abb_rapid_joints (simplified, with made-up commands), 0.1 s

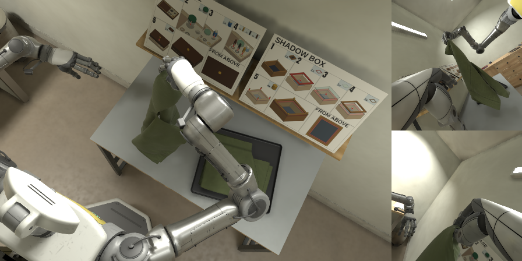R joints 67 49 -17 122 84 -62 21, 581 -40 1432, 24 57 -78, 36 70 62, 0, tips 18 47 133, 23 60 136, 6 58 135, -11 51 131. L joints 16 71 -4 109 137 -57 -58, 549 304 1127, 17 -61 -77, -25 73 -64, 104, tips 9 10 133, 25 -112 135, 7 -113 135, -11 -113 131. Torso joints 811. Base. Camera 158 -307 2322, 33 10 -94, 50 -86 8
T_ROB_R: MoveAbsJ [66.9,49.1,-16.9,121.9,83.8,-61.7,20.9], v10, fine, tool0;
T_ROB_R: g_MoveTo 0.0;
T_ROB_R: Set_thumb [18.1,46.8,132.7];
T_ROB_R: Set_index [23.0,60.0,136.5];
T_ROB_R: Set_middle [6.3,57.8,135.1];
T_ROB_R: Set_ring [-10.9,51.5,131.4];
T_ROB_L: MoveAbsJ [15.7,70.5,-4.1,108.6,136.8,-56.6,-58.0], v10, fine, tool0;
T_ROB_L: g_MoveTo 103.7;
T_ROB_L: Set_thumb [8.8,9.9,133.1];
T_ROB_L: Set_index [24.9,-112.4,134.9];
T_ROB_L: Set_middle [6.5,-112.6,135.3];
T_ROB_L: Set_ring [-11.3,-113.2,131.3];
Set_torso [810.7];
Set_base [0.0,0.0,0.0];

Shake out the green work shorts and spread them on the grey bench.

T_ROB_R: MoveAbsJ [68.9,48.2,-14.5,118.2,89.6,-61.1,15.4], v200, fine, tool0;
T_ROB_R: Set_thumb [21.1,73.8,119.5];
T_ROB_R: Set_index [20.9,38.5,127.1];
T_ROB_R: Set_middle [5.8,49.3,130.8];
T_ROB_R: Set_ring [-10.9,51.4,131.4];
T_ROB_L: MoveAbsJ [14.8,66.8,-3.0,104.9,138.6,-62.4,-63.5], v150, fine, tool0;
